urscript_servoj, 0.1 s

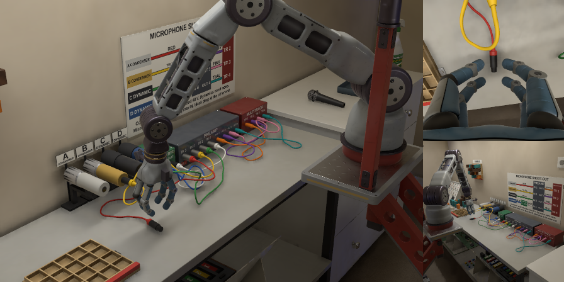R joints -46 53 96 -10 28 154, 629 416 79, 9 -2 -100, -17 -99 0, 29, tips 19 -23 147, 18 23 147, -18 23 146, -18 -23 147. Torso joints 549. Base. Camera -308 1359 866, 56 -72 -41, -79 -62 0
servoj([-0.7957, 0.9272, 1.6806, -0.1737, 0.4888, 2.6857])
rq_move(196)
set_thumb([0.019, -0.023, 0.147])
set_index([0.018, 0.023, 0.147])
set_middle([-0.018, 0.023, 0.146])
set_ring([-0.018, -0.023, 0.147])
set_torso([0.549])
set_base([0.000, 0.000, 0.0000])

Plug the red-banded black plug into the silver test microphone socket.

servoj([-0.7955, 0.9292, 1.6807, -0.1746, 0.4856, 2.6858])
set_thumb([0.019, -0.022, 0.147])
set_middle([-0.018, 0.024, 0.146])
set_ring([-0.018, -0.022, 0.147])
set_base([0.000, 0.000, 0.0001])
